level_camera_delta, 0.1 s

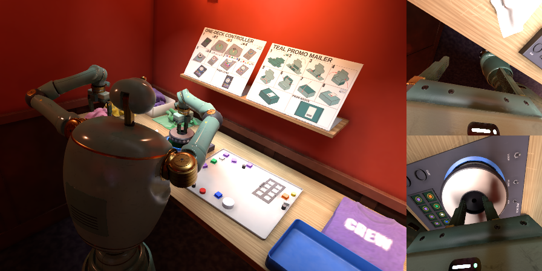R -42 712 1284, 0 100 0, 70 0 71, 37. L -480 627 1256, -1 100 0, 91 1 -42, 110. Base. Camera 826, 5 49 87, 99 -11 0

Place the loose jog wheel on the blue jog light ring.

R500501500500500500513 L500500500 B500500500
